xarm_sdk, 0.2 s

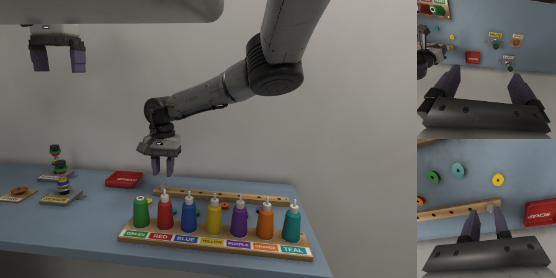R 485 72 88, -1 0 -100, -8 100 0, 29. L 405 302 368, 0 0 -100, 0 100 0, 94. Base. Camera -161 -188 378, 94 19 -27, 20 -98 2
right.set_servo_cartesian([485.3, 72.2, 88.3, 179.7, -0.5, -175.3])
right.set_gripper_position(261)
left.set_servo_cartesian([405.1, 302.3, 368.1, 179.9, 0.0, -179.9])
left.set_gripper_position(850)
base.move(0.0, 0.0, 0.0)

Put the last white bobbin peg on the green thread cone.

right.set_servo_cartesian([502.2, 79.3, 74.8, 179.7, -0.2, -175.3])
left.set_servo_cartesian([404.9, 302.2, 368.0, 180.0, -0.1, -179.9])
base.move(0.0, 0.1, 0.0)
